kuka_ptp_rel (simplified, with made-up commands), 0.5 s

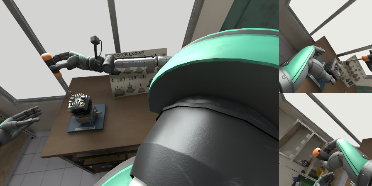R joints 35 67 -49 106 67 6 90, 559 -184 381, 35 94 -1, 94 -35 2, 26, tips 15 25 124, 22 66 125, 6 66 125, -10 43 56, -22 42 51. L joints 33 12 -25 64 89 -53 28, 564 -23 216, -23 -97 -12, -92 17 35, 96, tips 15 12 123, 21 -106 124, 4 -106 125, -13 -107 122, -28 -104 102. Torso joints 445. Base. Head -54 48. Camera 47 -64 644, 39 -55 -74, -81 -58 0

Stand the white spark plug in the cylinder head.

R: PTP_REL {A1 10.81, A2 10.33, A3 -15.75, A4 6.12, A5 -11.52, A6 7.70, A7 17.87}
R: GRIP(10.8)
